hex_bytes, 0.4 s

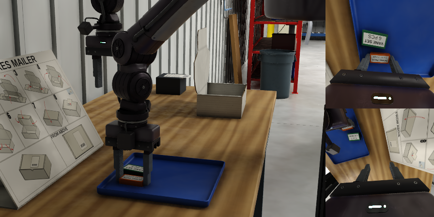R -133 208 1130, 0 100 0, -90 0 45, 57. L -64 381 936, 0 100 0, 93 0 -36, 55. Base. Camera 400, 0 23 97, 100 0 0

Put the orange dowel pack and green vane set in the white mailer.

87E7578A77FF8015CC7A976686B6267FC7FE6BB927800800800
